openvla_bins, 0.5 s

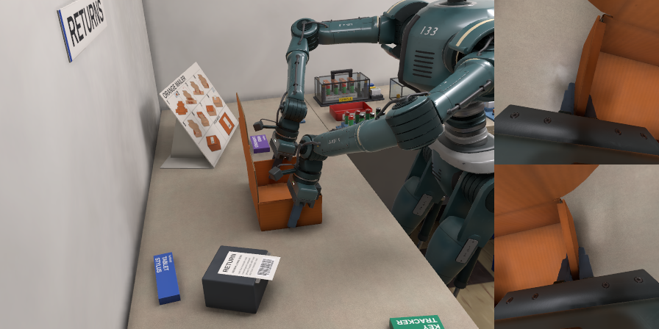R 76 29 1441, -28 89 37, -13 -42 90, 9. L 115 145 1228, -23 89 39, -11 -42 90, 9. Base. Camera 681, -8 -90 -43

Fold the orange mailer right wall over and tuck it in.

129 143 135 127 128 129 58 128 128 128 128 128 128 16 128 128 128
